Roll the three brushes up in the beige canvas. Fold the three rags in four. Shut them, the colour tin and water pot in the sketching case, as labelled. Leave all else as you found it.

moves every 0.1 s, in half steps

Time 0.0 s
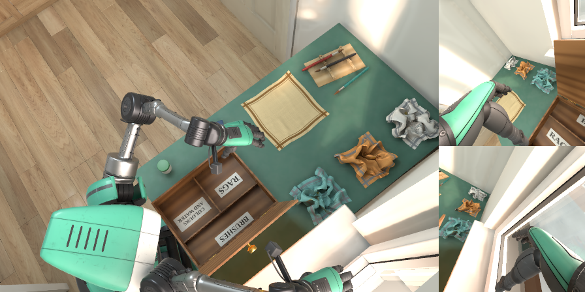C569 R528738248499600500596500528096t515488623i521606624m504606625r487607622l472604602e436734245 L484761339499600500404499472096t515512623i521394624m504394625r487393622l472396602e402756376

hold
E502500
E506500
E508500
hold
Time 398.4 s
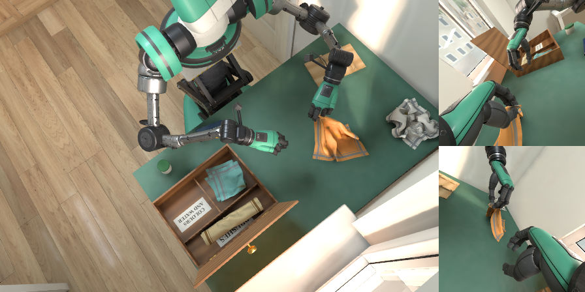C569 R509817362526597498596474493033t515523625i524571626m506571625r490540566l479539560e398812373 L546814389490597478543524587000t516457622i523442624m506442624r490457556l478458551e556813492

R500502500e489470517 L500464500e494458502
Re490468519 L500462500e493456504
Re488466520 L500460500e491454502
Re491466521 L500458500e491452502
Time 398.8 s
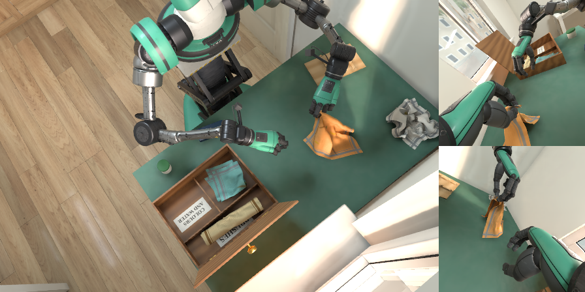C569 R509817362526597498596474493033t515523625i524571626m506571625r490540566l479539560e396806376 L546805389490597478543524587000t516457622i523442624m506442624r490457556l478458551e555804493

Re491464521 L500456500e493450504
R500502500e493464519 L500454500e493450504
Re494464518 L500456500e493452501
Re496464517 L500458500e493454501
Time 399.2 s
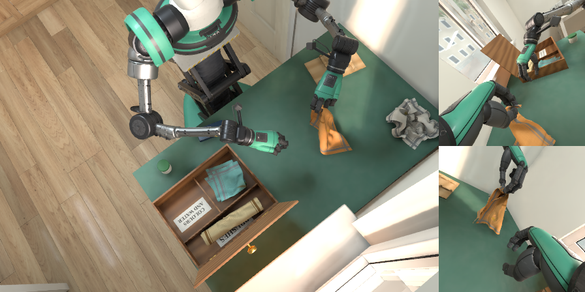C569 R509818362526597498596474493033t515523625i524571626m506571625r490540566l479539560e395798380 L546795389490597478543524587000t516457622i523442624m506442624r490457556l478458551e554793493

Re496464517 L500460500e494454502
R500498500e496464517 L500460500e493454504
Re497466515 L498464501e493458504
Re497470513 L500470500e494464502
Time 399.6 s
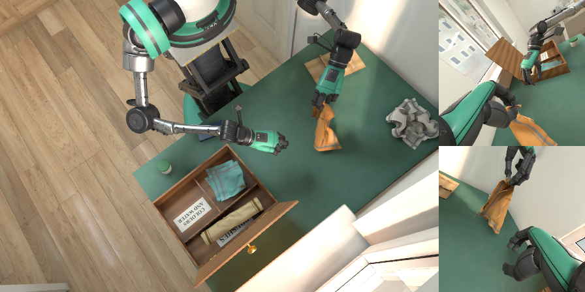C569 R509817362526597498596474493033t515523625i524571626m506571625r490540566l479539560e394791383 L546787389490597478543524587000t516457622i523442624m506442624r490457556l478458551e552784493

Re498478510 L500476500e496472501
R500498500e499482508 L500478500e496478498
Re500486506 L500482500e497484500
L500488500e499488498
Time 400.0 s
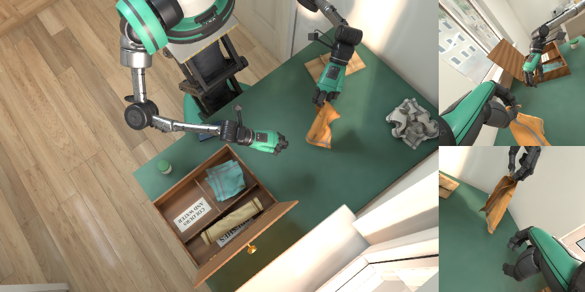C569 R509817362526597498596474493033t515523625i524571626m506571625r490540566l479539560e394787385 L546784389490597478543524587000t516457622i523442624m506442624r490457556l478458551e551779493

hold
hold
hold
B497500500
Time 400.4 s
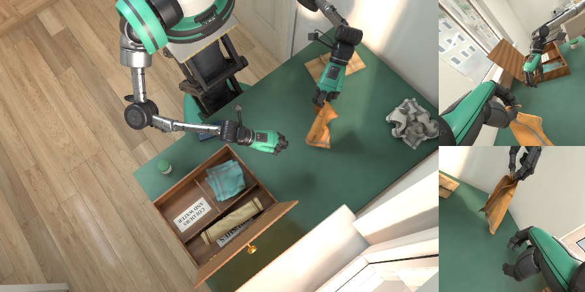C569 R509818362526597498596474493033t515523625i524571626m506571625r490540566l479539560e394786385 L546784389490597478543524587000t516457622i523442624m506442624r490457556l478458551e551778493

B486499500
L500496503500500500500 B471497501
B457496501
L487488513 B452496501
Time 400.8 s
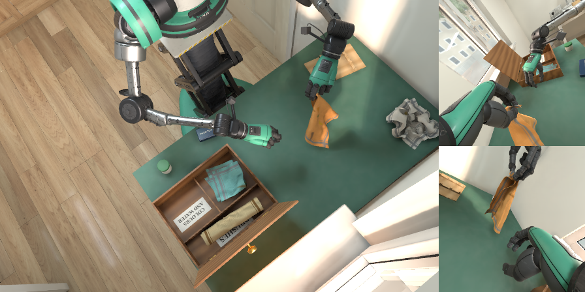C569 R504818369525597499596474493033t515523625i524571626m506571625r490540566l479539560e387786393 L541784395489597479542524587000t516457622i523442624m506442624r490457556l478458551e545778501

B458497500
B473498500
hold
Rt500499500
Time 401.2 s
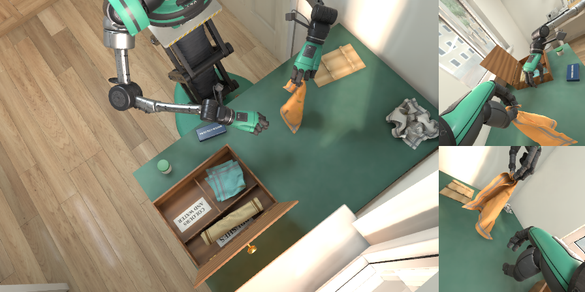C569 R494816381527596497596473493033t515523625i524571626m506571625r490540566l479539560e379786403 L530782408490597477542525587000t516457622i523442624m506442624r490457556l478458551e536778511

hold
hold
hold
Lm500505499
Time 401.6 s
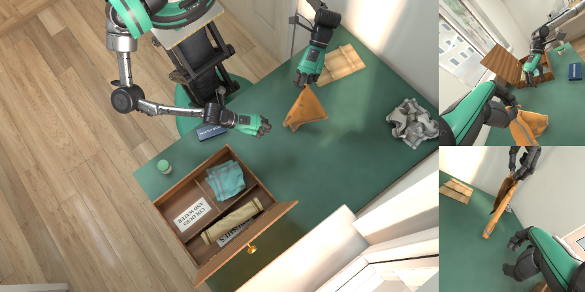C569 R495817379526597498596474493034t514523625i524571626m506571625r490540566l479539560e380786402 L532783406490597478542524587000t516457622i523442624m506442624r490457556l478458551e537778510

hold
hold
Lt500493498i499504499
hold
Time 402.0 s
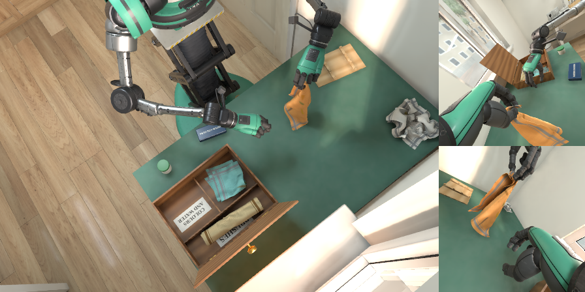C569 R495818379526597498596474493034t514522625i524571626m506571625r490540566l479539560e379786402 L532784405489597478542524587000t516457622i523442624m507443625r490457556l478458551e537778510

Li499505499m499505498
Lt500492497
hold
hold
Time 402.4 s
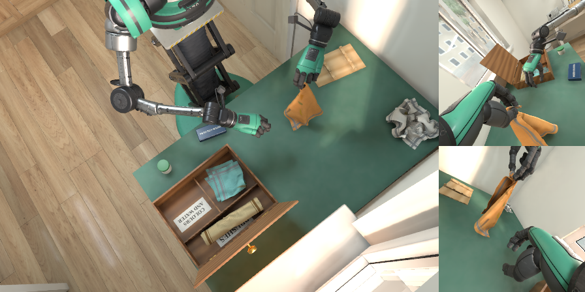C569 R495817379526597498596474493034t514522625i524571626m506571625r490540566l479539560e379786402 L532783406490597478542524587000t516457623i523443625m506443625r490457556l478458551e537778510

Lt501491497i500505498
Lm500506497
hold
hold
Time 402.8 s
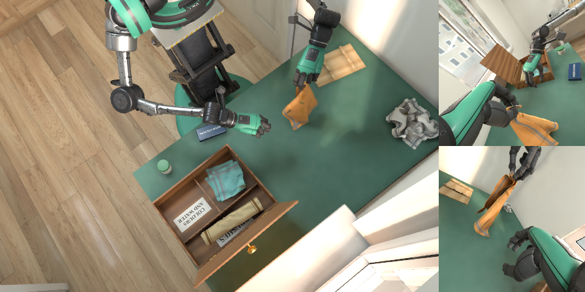C569 R495817379526597498596474493034t514522625i524571626m506571625r490540566l479539560e379786402 L532783406490597478542524587000t516457623i524443625m506443625r490457556l478458551e537778510

Li499506498
hold
hold
hold
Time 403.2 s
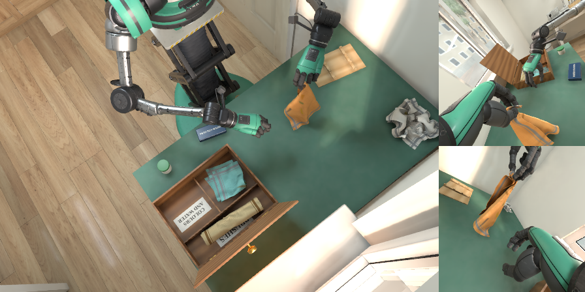C569 R495817379526597498596474493034t514522625i524571626m506571625r490540566l479539560e379786402 L532783406490597478542524587000t516457623i524443625m506443625r490457556l478458551e537778510

hold
hold
hold
hold
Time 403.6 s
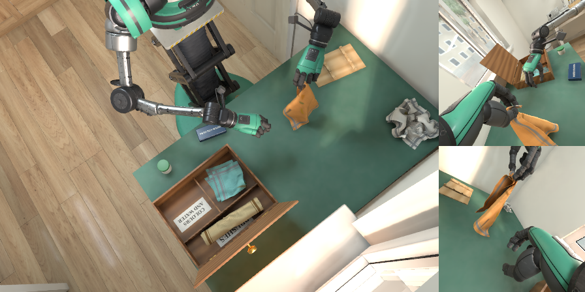C569 R495817379526597498596474493034t514522625i524571626m506571625r490540566l479539560e379786402 L532783406490597478542524587000t516457623i524443625m506443625r490457556l478458551e537778510

hold
hold
hold
hold
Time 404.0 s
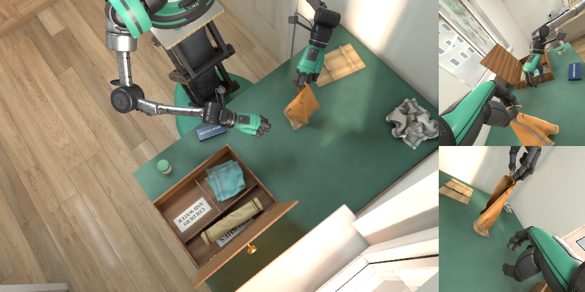C569 R495817379526597498596474493034t514522625i524571626m506571625r490540566l479539560e379786402 L532783406490597478542524587000t516457623i524443625m506443625r490457556l478458551e537778510

hold
hold
hold
hold
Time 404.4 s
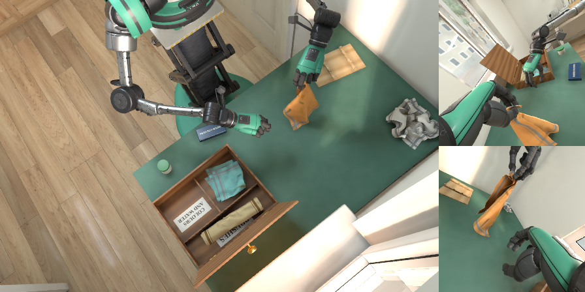C569 R495817379526597498596474493034t514522625i524571626m506571625r490540566l479539560e379786402 L532783406490597478542524587000t516457623i524443625m506443625r490457556l478458551e537778510

hold
hold
hold
hold
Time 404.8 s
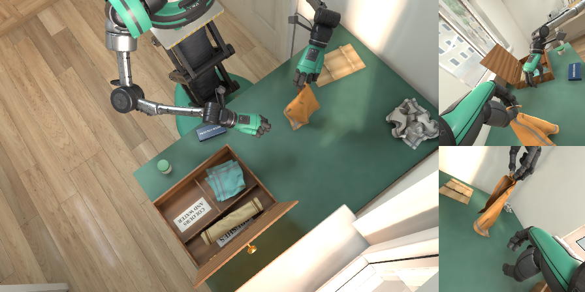C569 R495817379526597498596474493034t514522625i524571626m506571625r490540566l479539560e379786402 L532783406490597478542524587000t516457623i524443625m506443625r490457556l478458551e537778510

hold
hold
hold
hold
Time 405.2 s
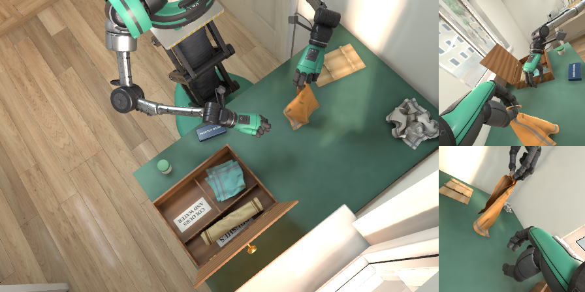C569 R495817379526597498596474493034t514522625i524571626m506571625r490540566l479539560e379786402 L532783406490597478542524587000t516457623i524443625m506443625r490457556l478458551e537778510

hold
hold
hold
hold
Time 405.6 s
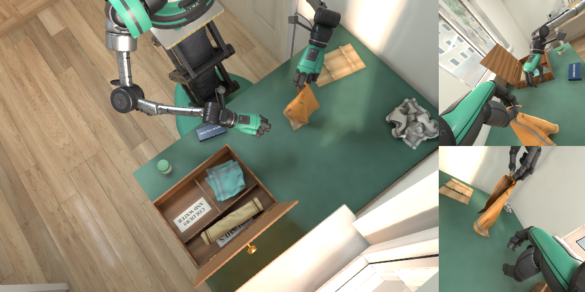C569 R495817379526597498596474493034t514522625i524571626m506571625r490540566l479539560e379786402 L532783406490597478542524587000t516457623i524443625m506443625r490457556l478458551e537778510

hold
hold
hold
hold
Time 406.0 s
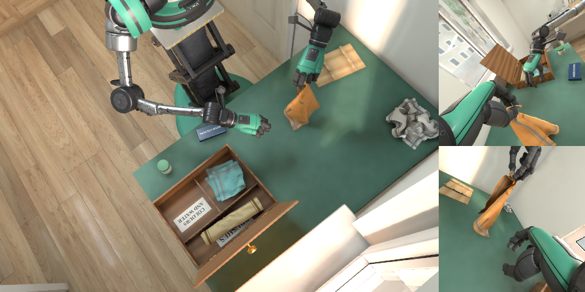C569 R495817379526597498596474493034t514522625i524571626m506571625r490540566l479539560e379786402 L532783406490597478542524587000t516457623i524443625m506443625r490457556l478458551e537778510

hold
hold
hold
hold
hold
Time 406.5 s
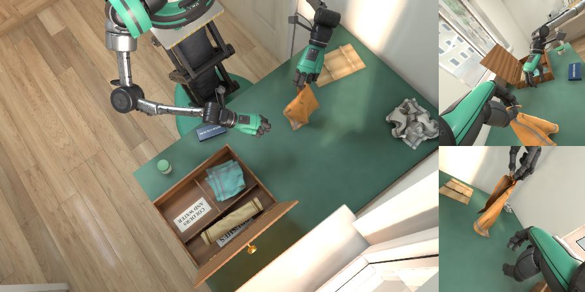C569 R495817379526597498596474493034t514522625i524571626m506571625r490540566l479539560e379786402 L532783406490597478542524587000t516457623i524443625m506443625r490457556l478458551e537778510

hold
hold
hold
R498498504512508493500 L500488500500490500500
R497496505524514488500 L498478501497480500500
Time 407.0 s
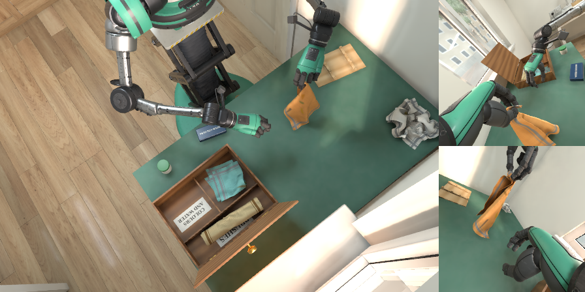C569 R495817379529596502595472488034t514522625i524571626m506571625r490540566l479539560e379787403 L532782406491597478538524589000t516457623i524443625m506443625r490457556l478458551e537778510

R495496507528518484500 L498472501497476500500
R496496508530518483500 L497472500497476500500
R498498510530518483500 L497472500500476500500
R499498508530518483500 L497472500500476500500
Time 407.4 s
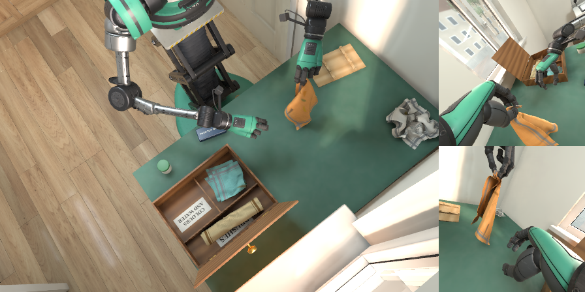C569 R495816382541589517589465470034t514522625i524571626m506571625r490540566l479539560e375790406 L532776406495597475523525594000t516457623i524443625m506443625r490457556l478458551e538778512

R499500508528518484500 L499472498497476500500
R501500510528518484500 L499472498497476500500
R501500510530518483500 L497474500497476500500
R501502510530518483500 L496474498497476500500
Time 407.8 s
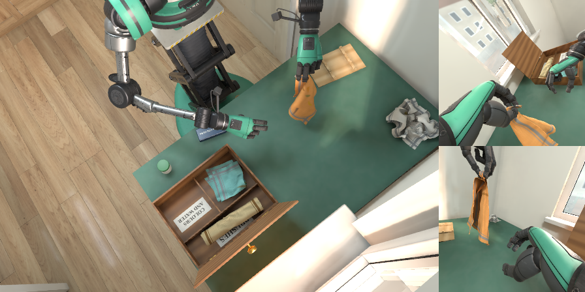C569 R496816384554579529579464451034t514522625i524571626m506571625r490540566l479539560e373794412 L532771405499596473506527596000t516457623i524443625m506443625r490457556l478458551e538777512

R501502510530518483500 L497474497499476498500
R503504510530518486500 L497472497500476500500
R503504510530518486500 L497472497498476501500
R505504509530518483500 L497472497497476500500
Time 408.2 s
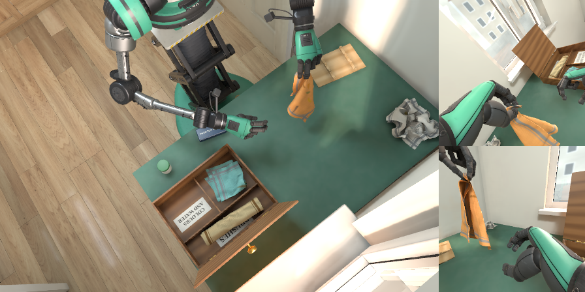C569 R497816386567565536568468434034t514522625i524571626m506571625r490540566l479539560e372798418 L532766404504596472489528595000t516457623i524443625m506443625r490457556l478458551e539775509

R505504509530518483500 L497472497499476498500
R505506509528518484500 L496472498499476498500
R505506509528520484500 L496474495498474501500
R505508509528520484500 L496474495498476501500
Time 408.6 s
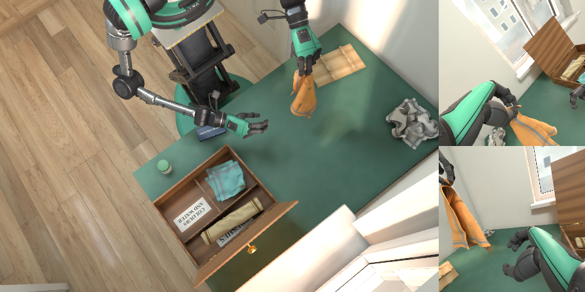C569 R498816388577551539556475421034t514522625i524571626m506571625r490540566l479539560e372802426 L531761404508596472475529592000t516457623i524443625m506443625r490457556l478458551e539774505

R505506509530518483500 L496472495499476498500
R506506510530518483500 L497472497499476498500
R506506510530518483500 L496472495499476498500
R506508510528518484500 L496474495498476501500
